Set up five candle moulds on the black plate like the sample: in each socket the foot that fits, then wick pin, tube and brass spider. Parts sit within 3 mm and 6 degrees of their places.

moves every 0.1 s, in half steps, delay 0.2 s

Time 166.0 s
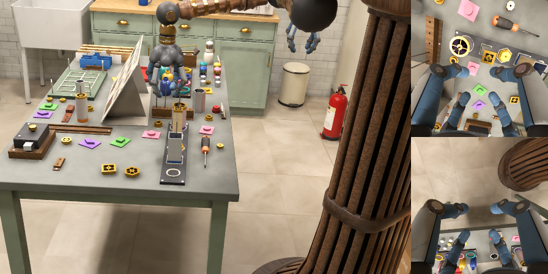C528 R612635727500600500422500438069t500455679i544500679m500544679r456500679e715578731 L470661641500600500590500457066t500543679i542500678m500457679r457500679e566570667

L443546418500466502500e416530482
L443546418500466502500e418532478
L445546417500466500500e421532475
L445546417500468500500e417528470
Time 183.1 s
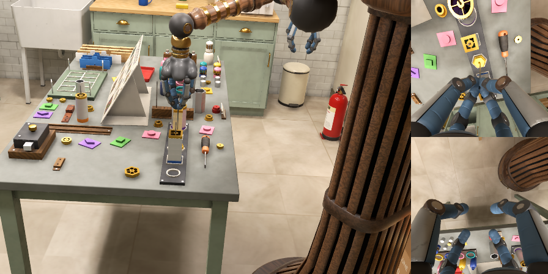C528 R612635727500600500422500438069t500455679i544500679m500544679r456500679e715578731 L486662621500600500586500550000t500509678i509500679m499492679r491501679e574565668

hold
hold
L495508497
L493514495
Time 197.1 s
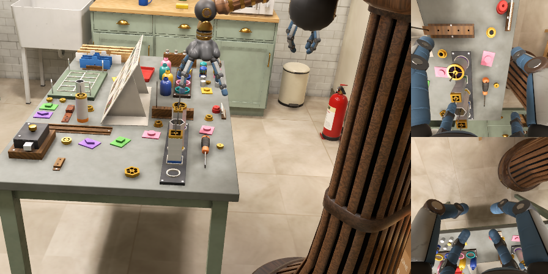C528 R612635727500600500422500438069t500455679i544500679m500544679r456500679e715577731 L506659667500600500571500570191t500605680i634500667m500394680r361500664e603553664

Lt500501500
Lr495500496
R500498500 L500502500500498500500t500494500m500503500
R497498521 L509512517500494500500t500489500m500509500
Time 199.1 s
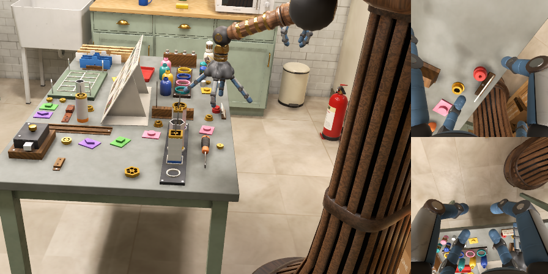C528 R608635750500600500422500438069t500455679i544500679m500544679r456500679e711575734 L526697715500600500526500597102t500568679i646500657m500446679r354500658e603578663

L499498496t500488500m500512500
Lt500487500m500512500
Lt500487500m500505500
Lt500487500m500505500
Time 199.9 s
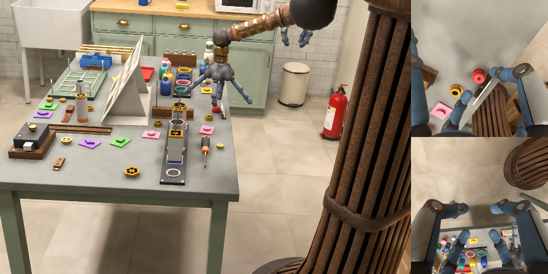C528 R609635750500600500422500438069t500455679i544500679m500544679r456500679e711574734 L526697715500600500526500597053t500538679i646500657m500465679r355500658e603577663

Lt500491498i499500501m500508497r502500502
Lt500499500i502500498m500499500r501500501
Lt500501500i505500496m500499500r499500500
L499508496t500501501m500495502
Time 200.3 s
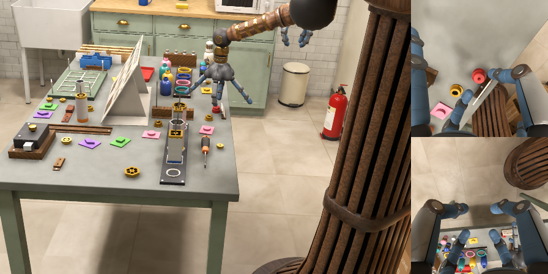C528 R609635750500600500422500438069t500455679i544500679m500544679r456500679e711574734 L526697715500600500526500597045t500534678i642500661m500470677r355500658e603577663

L499520496
L499528496
L499532496t500499500
L500528498
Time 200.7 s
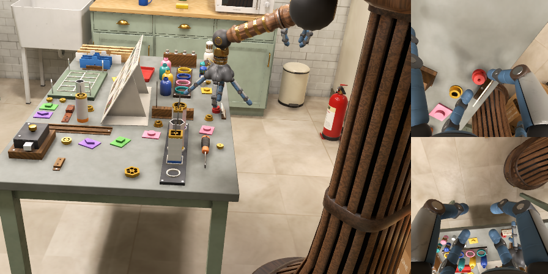C528 R609635750500600500422500438069t500455679i544500679m500544679r456500679e711574734 L526700715500600500526500597050t500535679i646500658m500466679r355500658e602580662

L500520498e486514500
L500510498e488506502
hold
hold
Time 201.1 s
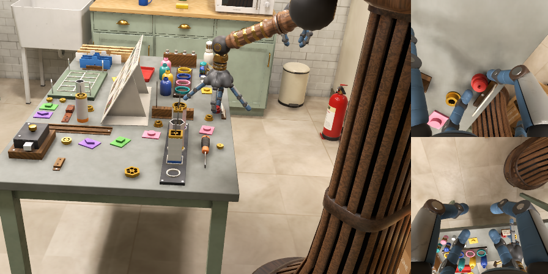C528 R608635750500600500422500438069t500455679i544500679m500544679r456500679e711575734 L526706715500600500526500597049t500535679i646500658m500465679r355500658e600583662

Lm500501500
Lt500494500m500507500
Lt500488500m500512500
L499498496t500494500m500505499
Lt500496498i498500501m500508496r501500500
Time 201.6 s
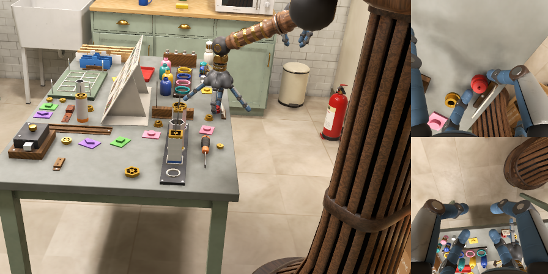C528 R609635750500600500422500438069t500455679i544500679m500544679r456500679e711575734 L526706715500600500526500597039t500529679i646500658m500471679r355500658e600583662

Lt500492495i495500504m500515492r504500503
Lt500486493i492500506m500521490r507500506
Li492500506m500519491r507500505
Li492500506m500517491r506500504
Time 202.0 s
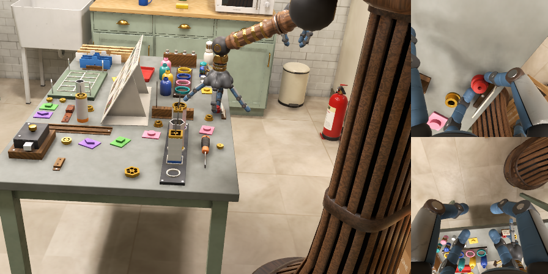C528 R609635750500600500422500438069t500455679i544500679m500544679r456500679e711575734 L526706715500600500526500597032t500527678i641500661m500475677r362500665e600583662

Li492500506r505500504
Li492500505r508500505
Li492500505m502517491r508500505
L499482496i492500505r505500503
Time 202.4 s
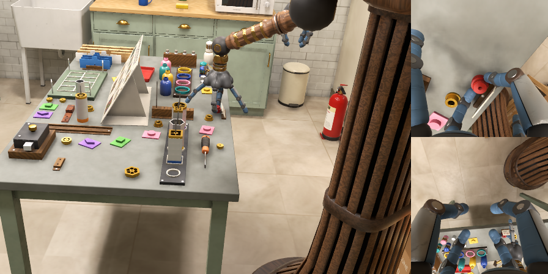C528 R609635750500600500422500438069t500455679i544500679m500544679r456500679e711575734 L526706715500600500526500597031t500526678i632500668m499475678r369500670e600583662

L499458494i492500505r505500503
L495430483500498500500t500487493i491500504
L491410467498494500500i492500504e519444505
L484406448498488500500e523436503
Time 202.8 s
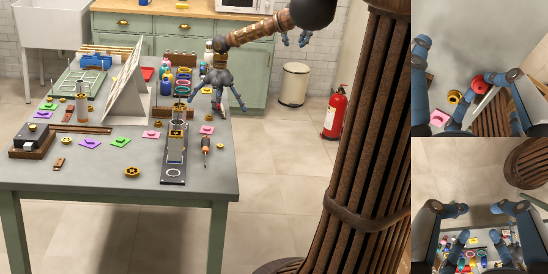C528 R608635750500600500422500438069t500455679i544500679m500544679r456500679e711575734 L525698713500600501525499597031t500526678i622500674m499475678r376500674e603578663

L478412433500486500500e520442501
L476424421498484500500e516450500
L473432415498482500500e506456501
L470438409498480500500e500456502
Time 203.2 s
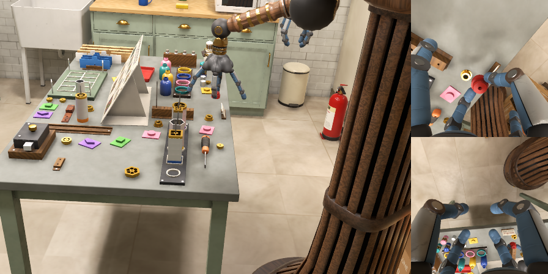C528 R609635750500600500422500438069t500455679i544500679m500544679r456500679e711575734 L522681702500600501517499599031t500526678i617500677m499475678r377500675e609564663

L470444405498478498500
L471450401498478498500
L469454400498480500500
L466458398498478500500e483478505
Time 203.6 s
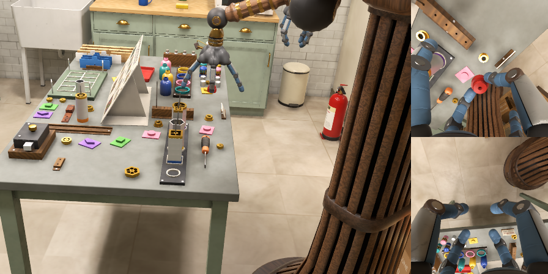C528 R609635750500600500422500438069t500455679i544500679m500544679r456500679e711575734 L516668683500600501502499600031t500526678i617500677m499475678r378500675e610554663

L468460398498478500500i499500500m503517492r501500500e473474506
L468462398498478500500e469478507
L468466396498478500500e467482509
L468468396498478498500m501517491r503500501
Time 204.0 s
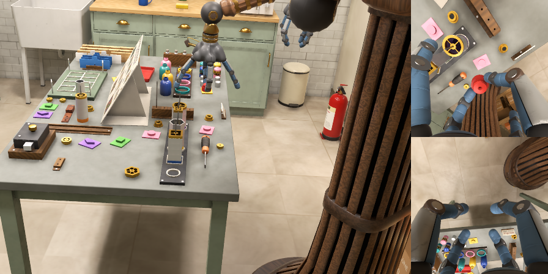C528 R609635750500600500422500438069t500455679i544500679m500544679r456500679e711575734 L510659661500600501486499599032t500526678i616500677m500475678r379500675e605548664

L468470396498476498500
L466476396498476500500m500518491r504500502
L466478394498478500500e439498511
L467484392498478500500e429496511
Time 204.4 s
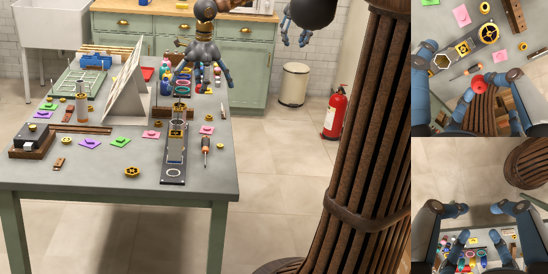C528 R608635750500600500422500438069t500455679i544500679m500544679r456500679e711575734 L503652639500600501468499595032t500526678i615500677m501474678r381500676e595546666

L467490392500476500500
L466498394500476500500
L466508394498478500500
L468522396498478500500
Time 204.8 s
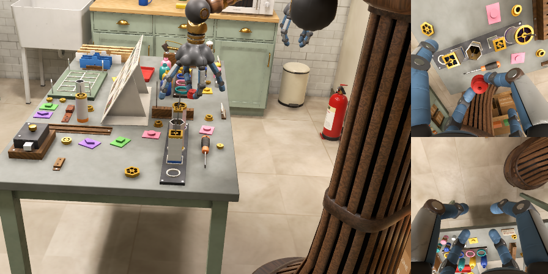C528 R609635750500600500422500438069t500455679i544500679m500544679r456500679e711575733 L496649616500600501452499588032t500526678i615500677m500475678r383500677e576546668

L471536399498478500500e394538492
L472554409500480500500
L474568419500484500500
L480584432498486500500
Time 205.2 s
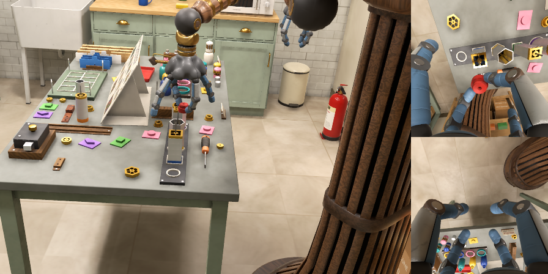C528 R608635750500600500422500438069t500455679i544500679m500544679r456500679e711574733 L490655594500600500438500579032t500526678i615500677m500475678r383500677e553555666

L486594448498488500500
L491600465500492502500
L494602477500496502500
L498588486
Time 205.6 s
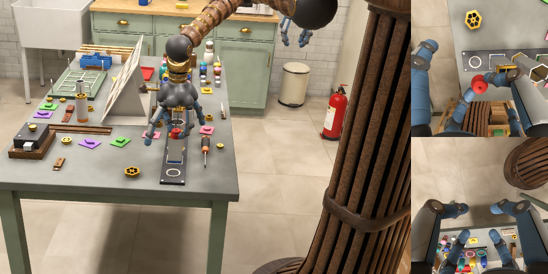C528 R608635750500600500422500438069t500455679i544500679m500544679r456500679e711574733 L486675581501600500431501572032t500526678i615500677m500475678r383500677e539572661

L499568492e493538491
L499540496e497520496
L500514498
hold
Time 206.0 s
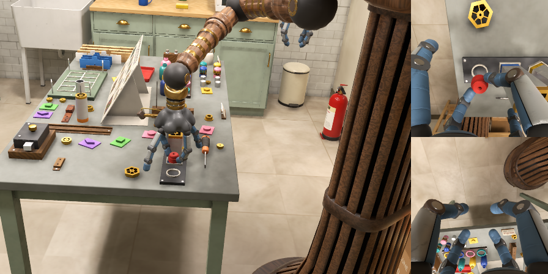C528 R609635750500600500422500438069t500455679i544500679m500544679r456500679e711575733 L485693579500600500430500571032t500526678i615500677m500475678r383500677e537582659

hold
L501516496
L501532496
L500536498
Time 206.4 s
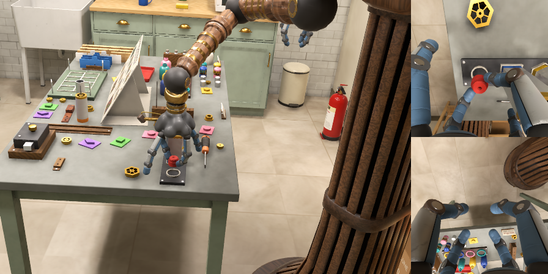C528 R609635750500600500422500438069t500455679i544500679m500544679r456500679e711575733 L485694579500600500430500571032t500526678i615500677m500475678r383500677e537583658

L500530498
L502520498
L500512498
L500508498
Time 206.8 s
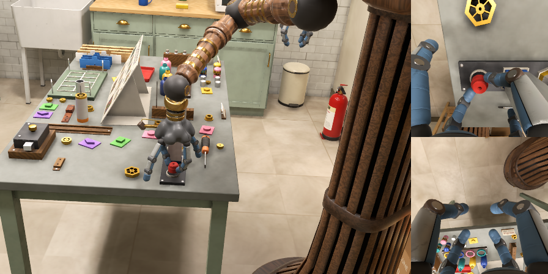C528 R608635750500600500422500438069t500455679i544500679m500544679r456500679e711575733 L486701579500600500430500571032t500526678i615500677m500475678r383500677e537587657

L499508496
hold
hold
hold
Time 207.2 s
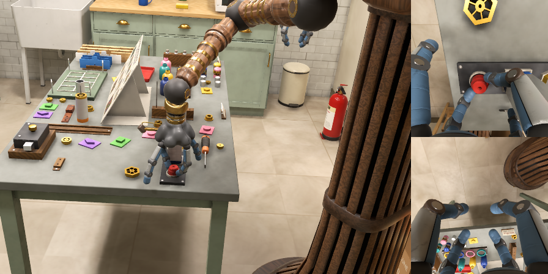C528 R609635750500600500422500438069t500455679i544500679m500544679r456500679e711575733 L485703579500600500430500571032t500526678i615500677m500475678r383500677e537589657

Rt500507500i494500500m500495500r505500500 Lt500494497m501509496
Rt500512500i489500500m500489500r511500500 L500498498t500501500m500501500
Rt500513500i488500500m500488500r512500500 Lm500499500
Rt500513500i488500500m500488500r512500500 L497494496t500501500m500498500
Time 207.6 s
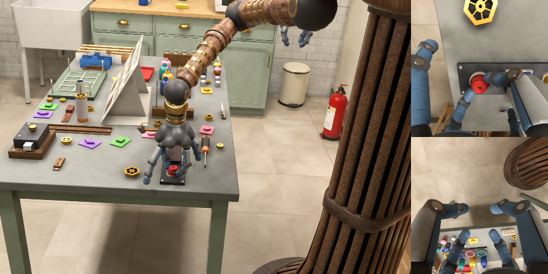C528 R609635750500600500422500438059t500462679i540500679m500540679r460500679e711575733 L485703579500600500430500571033t500527678i615500677m500474679r383500677e537588657

Rt500513500i487500500m500488500r512500500 L497474494t500501499m500498499
Rt500509500i487500500m500488500r513500500 L497450490t500503500i502500499m500497500r498500499
Rt500506499i494500499m500494499r506500499 L492428475i511500494m500496500r489500494
Rt500503499i494500499m500494499r506500499 L485414454t500503501i517500491m500496501r483500490
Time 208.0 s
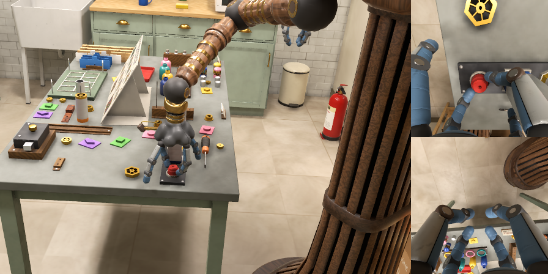C528 R608635750500600500422500438032t500476680i527500679m500528679r472500679e711575733 L485699578500600500430500571037t500528678i615500677m500472678r383500677e537585658

Rt500504498i495500498m500495498r504500498 L476418433i522500487r483500490
Rt500509496i487500494m500488494r512500494 L470432420i517500489r484500489
Rt500499500i499500500m500501500r500500501 L464446410t500501500i512500491r487500490
Rt500504498i493500497m500493497r507500497 L461454403i508500494r491500492e407498447
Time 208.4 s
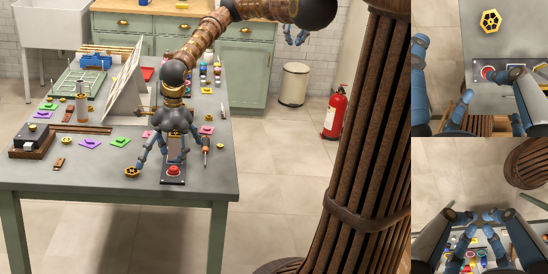C528 R609635750500600500422500438019t500482678i519500678m500520678r480500678e711575733 L481681568500600500430500571044t500532679i635500666m500468679r366500667e525580654

Rt500496502i505500503m500505503r496500503 L463460400t500501500i505500496
Rt500502499i498500499m500498499r502500498 L462466398r497500498
Rt500496502i505500503m500504503r496500503 L462470398
Ri504500502r497500502 L462472398
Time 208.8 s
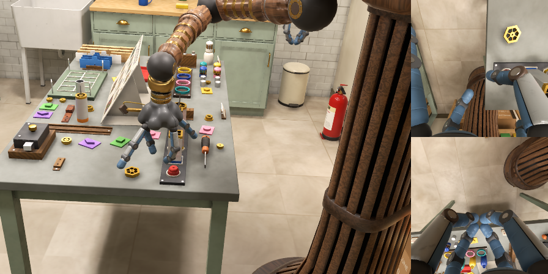C528 R608635750500600500422500438013t500484677i515500677m500516676r484500677e711575733 L473671547500600500430500571045t500533679i645500658m500468679r356500658e505581640

L462474398e423498419
L462474398
L462472398
L465474402
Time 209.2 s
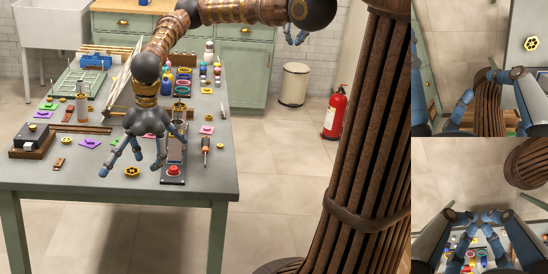C528 R608635750500600500422500438019t500481678i519500679m500519679r481500679e711575733 L465665525500600500430500571045t500533679i645500658m500468679r354500658e487581622

L470478422
L479484442
L491490469
hold
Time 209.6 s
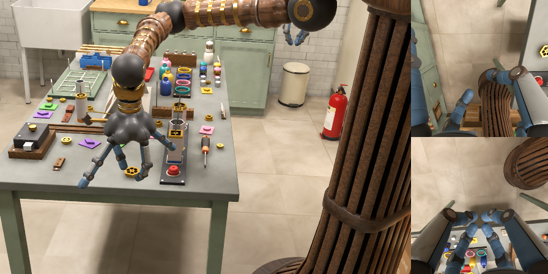C528 R608635749500600500422500438019t500481679i519500679m500519679r481500679e711575733 L458660505501600500430500571045t500533679i645500658m500468679r354500658e477581606

hold
hold
hold
hold
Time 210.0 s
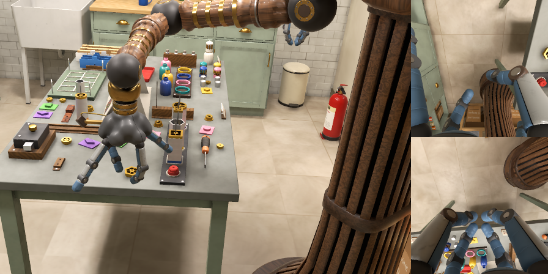C528 R608635750500600500422500438019t500481679i519500679m500519679r481500679e711575733 L457660504500600500430500571045t500533679i645500658m500468679r354500658e477581605

hold
R504498499 L502500500
hold
hold
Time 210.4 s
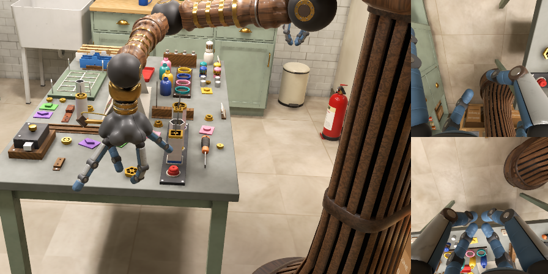C528 R608635749500600500422500438019t500481679i519500679m500519679r481500679e711575733 L457660504500600500430500571045t500533679i645500658m500468679r354500658e477581605

hold
B501499503
B504496511
B509492523
